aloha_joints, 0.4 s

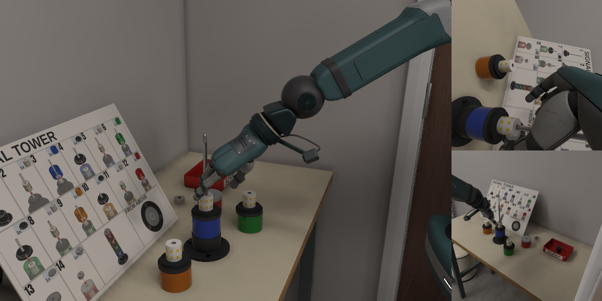R joints -8 3 118 10 -47, 588 64 146, 39 -39 -84, 72 70 1, 49, tips 16 3 125, 15 90 126, 7 44 74. Torso joints 480. Camera 483 840 506, 11 -93 -34, -99 -11 0
[-0.147, 0.058, 2.057, 0.182, -0.825, 0.51, 0.016, 0.003, 0.125, 0.015, 0.090, 0.126, 0.007, 0.044, 0.074, 0.480]

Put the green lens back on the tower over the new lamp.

[-0.129, -0.065, 2.264, 0.104, -0.826, 0.51, 0.016, 0.003, 0.124, 0.015, 0.091, 0.126, 0.007, 0.044, 0.073, 0.480]
